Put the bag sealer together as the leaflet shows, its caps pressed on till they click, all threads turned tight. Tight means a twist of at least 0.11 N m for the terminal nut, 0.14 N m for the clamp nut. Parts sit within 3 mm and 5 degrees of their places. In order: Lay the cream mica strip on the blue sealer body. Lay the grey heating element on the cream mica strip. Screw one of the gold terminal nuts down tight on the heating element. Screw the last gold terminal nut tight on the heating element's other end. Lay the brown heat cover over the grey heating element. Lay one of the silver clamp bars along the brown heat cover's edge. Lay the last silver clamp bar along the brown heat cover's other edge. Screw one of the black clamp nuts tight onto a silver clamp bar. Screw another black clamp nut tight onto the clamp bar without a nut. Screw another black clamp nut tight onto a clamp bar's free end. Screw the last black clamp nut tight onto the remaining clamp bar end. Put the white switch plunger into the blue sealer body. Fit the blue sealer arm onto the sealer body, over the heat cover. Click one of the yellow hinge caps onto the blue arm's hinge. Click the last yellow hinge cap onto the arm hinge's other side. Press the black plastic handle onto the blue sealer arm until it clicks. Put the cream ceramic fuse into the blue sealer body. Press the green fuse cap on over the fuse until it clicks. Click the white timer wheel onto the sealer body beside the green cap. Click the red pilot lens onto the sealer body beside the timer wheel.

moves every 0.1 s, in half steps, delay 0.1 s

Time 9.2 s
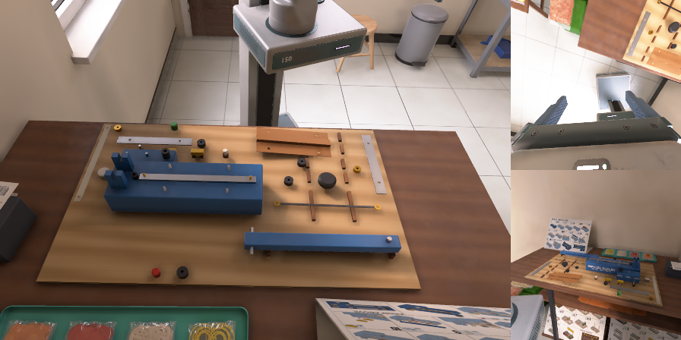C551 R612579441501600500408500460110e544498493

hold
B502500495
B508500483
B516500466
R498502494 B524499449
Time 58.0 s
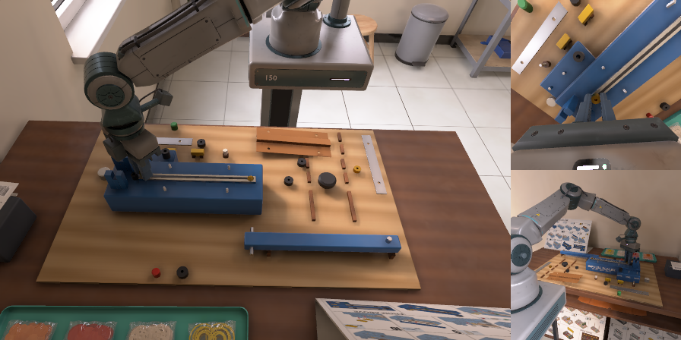C551 R443640357500600500578500437016e518551393

hold
R500500500500494500510
R500500500500468500500
R500500500500436500500
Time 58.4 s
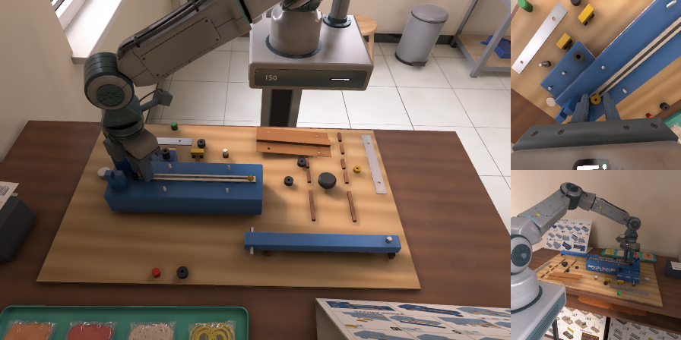C551 R443640357500600500583500445026e517550393

R500500500500408500500
R500500500500394500500e485480513
R500500500500386500500
R500500500500384500500
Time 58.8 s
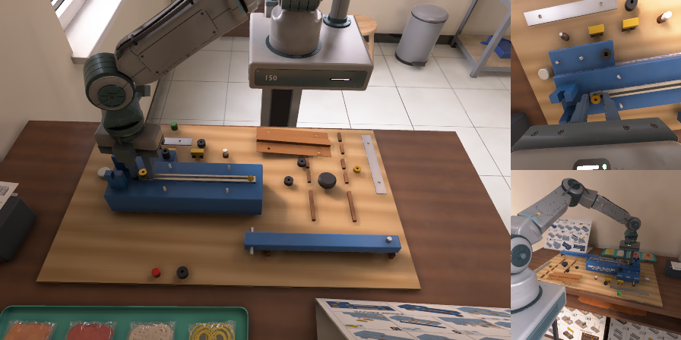C551 R443640357500600500599500514026e514546396

R500498500500386500500
R500498502500386500500
R500500500500384500500
R500500500500384500500e477482517
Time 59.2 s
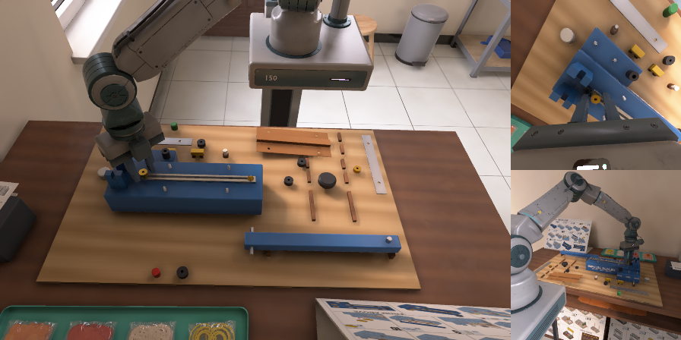C551 R443640357499600500555501583026e508540400

R500500500500386500500
R500500500500386500500
R500498502500386498500
R500500500500386500500
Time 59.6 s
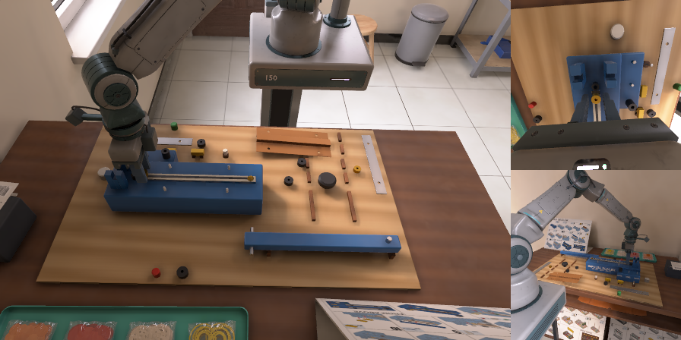C551 R443640357500600499476500597026e503537404

R500500500500384500500
R500500500500384500500
R500498500500386500500
R500498500500386500500e477492517
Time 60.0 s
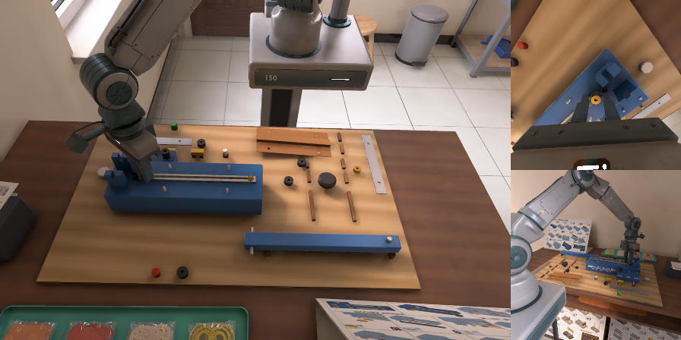C551 R443640357500600499412500547026e496534409

R500500500500386500500
R500500498500384500500
R500500500500384500500
R500500500500388500500
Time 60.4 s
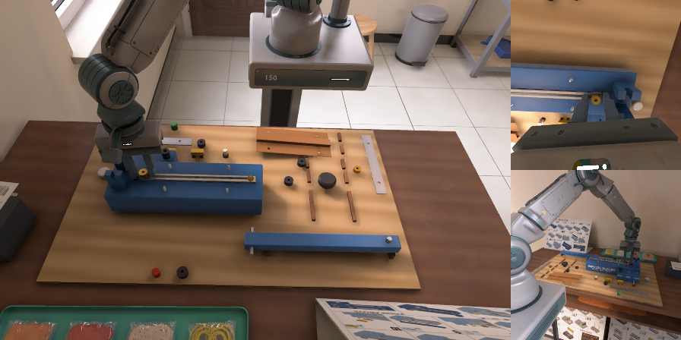C551 R443640357500600499406500465026e491533413

R500500500500408500500
R500500500500434500482
R502500500500484500500
R502500500500532500500
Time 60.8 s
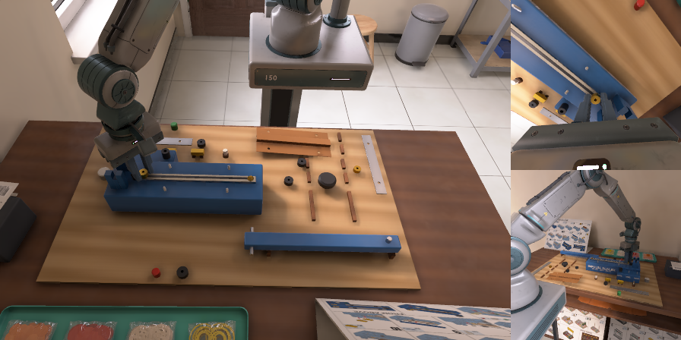C551 R443640357500600499432499427016e487532416

R500500500500572500500
R500500500500592500500
R500500500500602500500
R500500500500604500500
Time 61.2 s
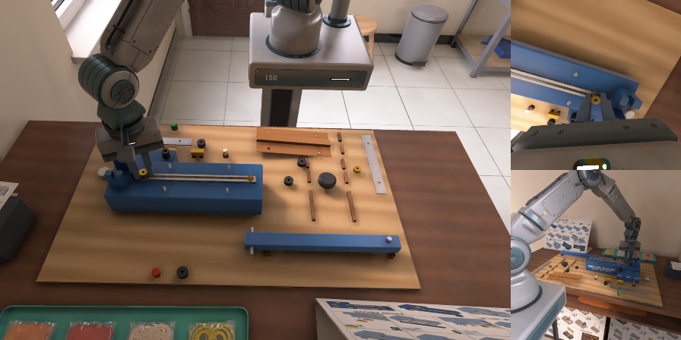C551 R443640357500600499402500479016e491533413

R500500500500602500500
R500500500500602500500
R500500500500602500500
R500500500500602500500e531512475
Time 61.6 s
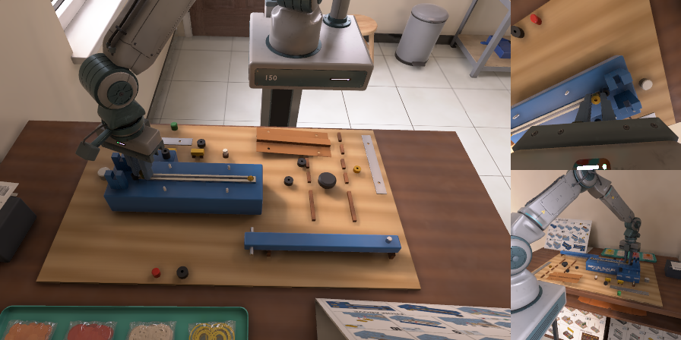C551 R443640357500600499414500551016e497534409

R502500500500602500500
R502500500500602500500
R502500500500590500500
R502500500500576500500
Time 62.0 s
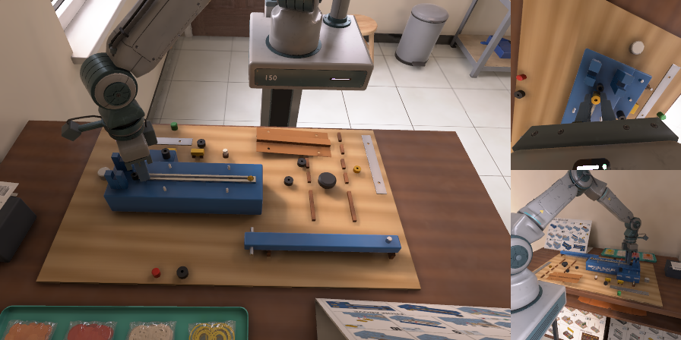C551 R443640357499600499469501595016e503537404

R502500500500562500500
R502500500500554500500
R502500500500550500500
R502500500500548500500
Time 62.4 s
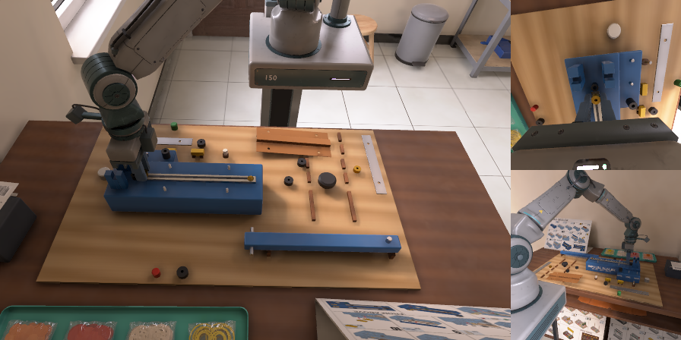C551 R443640357499600499511501599016e505538402

R502500500500546500500
R502500500500546500500
R502500500500548500500
R502500500500546500500
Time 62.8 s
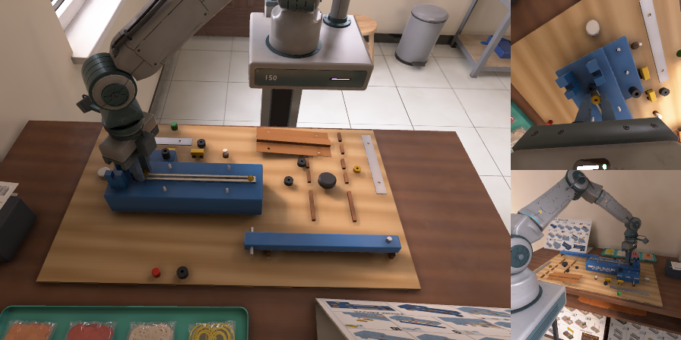C551 R443640357499600500543501590016e508540400

R502500500500534500500
R502500500500524500500
R502500500500518500500
R502500500500516500500
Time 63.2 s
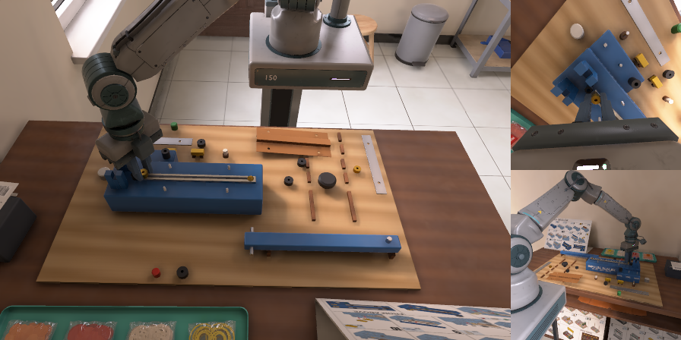C551 R443640357499600500561501580016e509541399

R502500498500516500500
R500500500500496500500
hold
hold
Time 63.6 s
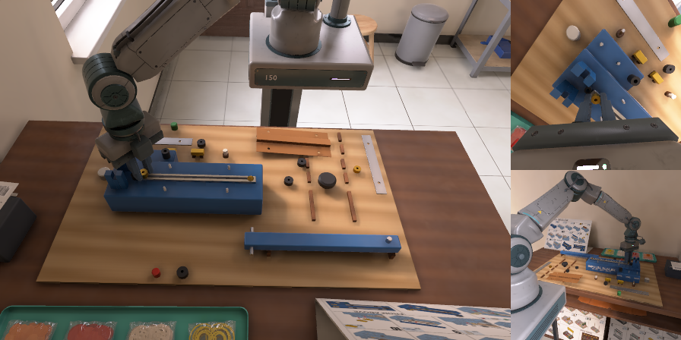C551 R443640357499600500562501578016e509541399

hold
hold
R500500500500508500500
R500500500500518500510
hold
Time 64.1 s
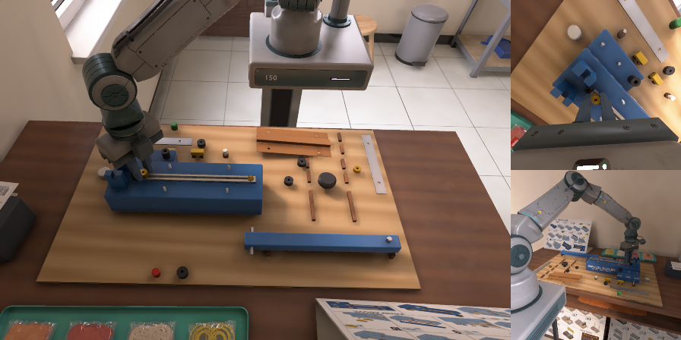C551 R443640357499600500564501576016e509541399

R500500500500506500500
hold
R500496500
R500480500
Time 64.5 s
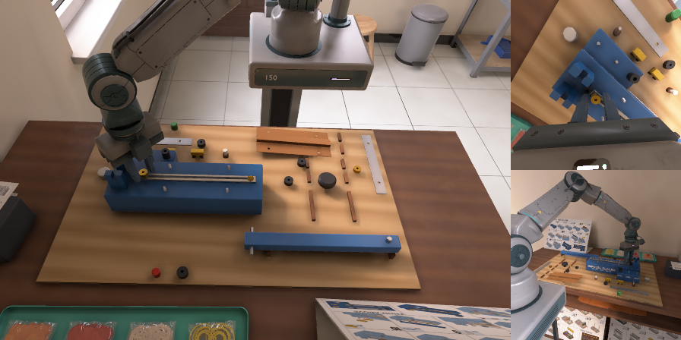C551 R443640357499600500568501573026e509541399

R500460500
R502442502
R506438502500496500506
R520456503500484500500
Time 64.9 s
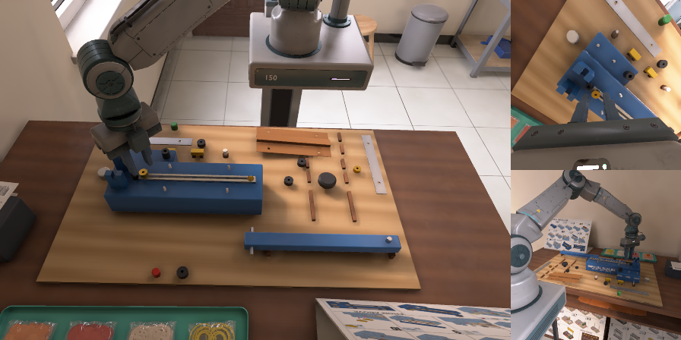C551 R443631357499600500568501573026e511536402

R538482506500466500500
R566502509500444500500
R589510514500426500500
R603512517500414500500
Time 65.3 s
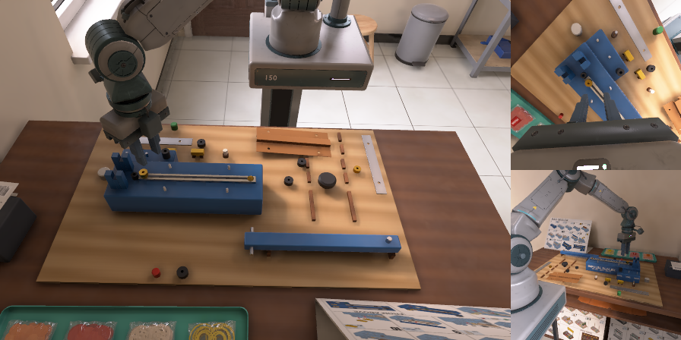C551 R453628359499600499543501590032e518528408

R607514519500410500500
R609514519502408500500
R609514517502408500500
R609514517500408500500e532468536
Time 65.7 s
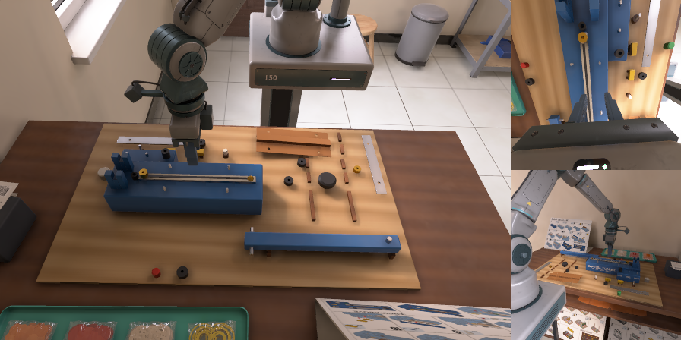C551 R476631363499600499478501598032e525518417

R609516517500408498500
R611516517502408500500
R609518517502410500500
R607520519500410500500
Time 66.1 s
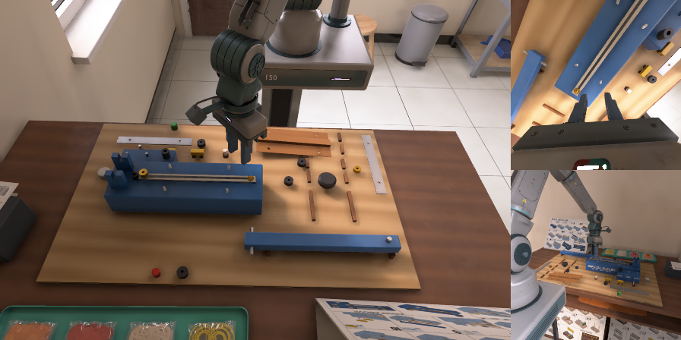C551 R499634367499600499422500563032e531513423

R607520517500410498500
R607522517500410500500
R609522517500408500500
R609522519500408500500
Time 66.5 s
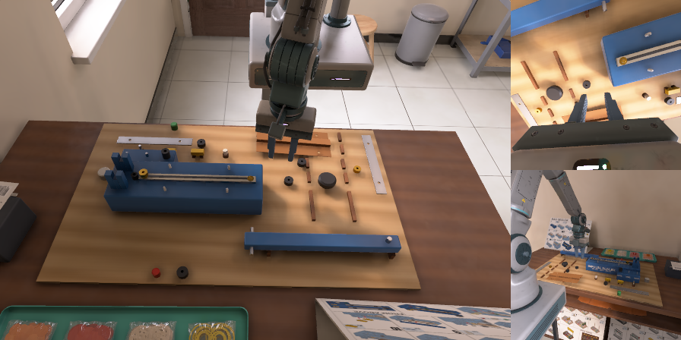C551 R522639371499600498400499501032e534511426

R607520519502410500500
R607520517502410500500
R607522517500410500500
R603520517500412498500
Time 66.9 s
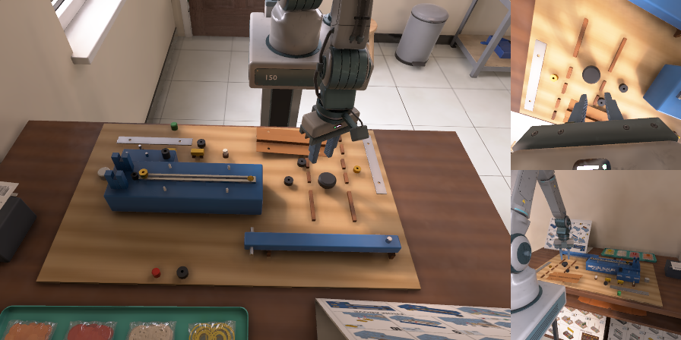C551 R545643375500600499421499439032e540513425

R597520517500420498500
R576522512500438500500
R552526508500456500500
R526532503500478500500
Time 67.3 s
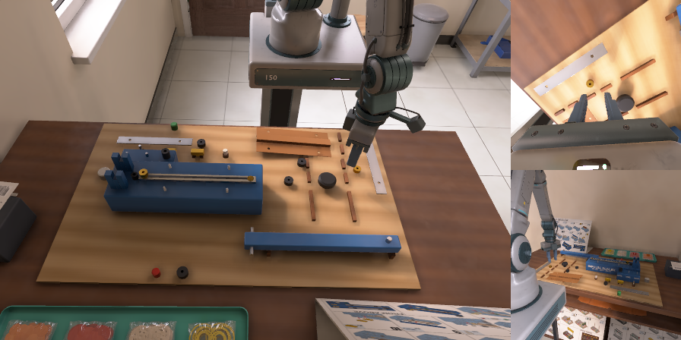C551 R563648378500600499463499407032e545516422

R508538500
R502528500
hold
hold
